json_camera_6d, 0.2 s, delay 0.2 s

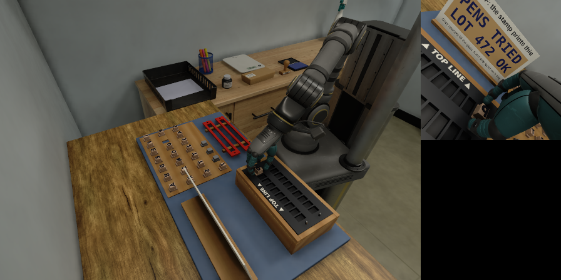R 123 72 612, 0 76 65, -90 29 -34, 12, tips 19 19 105, 18 60 105, 4 28 69. Base. Camera 550, -1 -76 -65
{"arm": {"position": [0.123, 0.072, 0.612], "rotation": [0.446, 0.583, -0.679, -0.895, 0.291, -0.337], "gripper": 0.012, "thumb": [0.019, 0.019, 0.105], "index": [0.018, 0.060, 0.105], "middle": [0.004, 0.028, 0.069]}, "base": [0.000, 0.000, 0.000]}

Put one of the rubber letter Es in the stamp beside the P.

{"arm": {"position": [0.119, 0.062, 0.605], "rotation": [0.446, 0.583, -0.679, -0.895, 0.291, -0.337], "gripper": 0.011, "thumb": [0.018, 0.020, 0.105], "index": [0.018, 0.058, 0.105], "middle": [0.005, 0.028, 0.069]}, "base": [0.000, 0.000, 0.000]}
